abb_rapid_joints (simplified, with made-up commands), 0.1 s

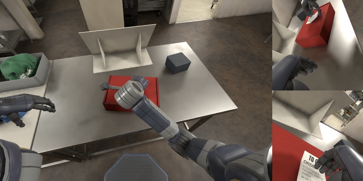R joints -17 28 -37 106 -27 -106 54, 448 2 109, 15 -4 -99, 96 -24 16, 52, tips 15 9 124, 20 77 126, 4 75 125, -12 76 122, -28 79 110. L joints 103 49 -56 106 90 -111 -58, 292 396 149, 0 -1 -100, -57 82 0, 96, tips 15 11 123, 21 -104 124, 4 -104 126, -12 -104 122, -28 -103 103. Torso joints 514. Base. Head 0 55. Camera 104 2 605, 57 0 -82, 0 -100 0
T_ROB_R: MoveAbsJ [-16.8,27.7,-36.8,105.7,-26.8,-106.3,54.3], v10, fine, tool0;
T_ROB_R: g_MoveTo 52.1;
T_ROB_R: Set_thumb [15.0,8.8,123.9];
T_ROB_R: Set_index [20.1,76.8,125.5];
T_ROB_R: Set_middle [3.6,75.2,125.2];
T_ROB_R: Set_ring [-12.4,76.1,122.0];
T_ROB_R: Set_little [-28.4,79.3,110.1];
T_ROB_L: MoveAbsJ [103.2,49.1,-56.4,106.3,90.4,-111.2,-58.1], v10, fine, tool0;
T_ROB_L: g_MoveTo 96.0;
T_ROB_L: Set_thumb [14.9,10.5,123.4];
T_ROB_L: Set_index [20.8,-104.1,124.4];
T_ROB_L: Set_middle [4.3,-104.3,125.5];
T_ROB_L: Set_ring [-12.0,-104.5,122.0];
T_ROB_L: Set_little [-28.3,-103.2,102.8];
Set_torso [514.4];
Set_base [0.0,0.0,0.0];
Set_head [0.1,55.1];

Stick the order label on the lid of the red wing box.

T_ROB_R: MoveAbsJ [-16.9,31.8,-31.4,102.4,-17.4,-110.1,51.9], v300, fine, tool0;
T_ROB_R: g_MoveTo 86.0;
T_ROB_R: Set_thumb [16.0,-8.2,121.9];
T_ROB_R: Set_index [20.5,89.9,125.5];
T_ROB_R: Set_middle [3.6,90.2,124.9];
T_ROB_R: Set_ring [-12.4,90.1,122.0];
T_ROB_R: Set_little [-26.5,89.3,109.1];
T_ROB_L: Set_thumb [15.2,10.4,124.1];
T_ROB_L: Set_index [21.3,-104.8,124.5];
T_ROB_L: Set_middle [4.4,-103.7,125.3];
T_ROB_L: Set_ring [-12.0,-104.6,122.0];
T_ROB_L: Set_little [-28.3,-103.5,103.3];
Set_base [0.0,0.1,0.0];
